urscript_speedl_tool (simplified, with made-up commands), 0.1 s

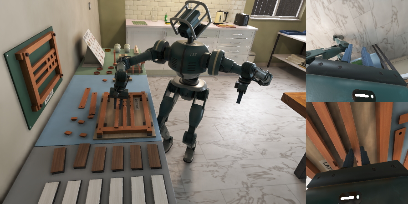R -190 666 1063, -14 99 -1, -98 -14 -11, 20. L 551 581 1059, 0 100 0, -50 0 -87, 28. Base. Camera 712, 2 50 86, 100 -5 0

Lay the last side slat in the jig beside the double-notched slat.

right: speedl(in_tool([-0.002, -0.006, 0.005, 0.21, 0.00, 0.00]), a=5)
right: rq_move(255)
left: speedl(in_tool([0.000, 0.000, 0.000, 0.00, 0.00, 0.00]), a=5)
left: rq_move(191)
set_base([0.000, 0.000, 0.00])
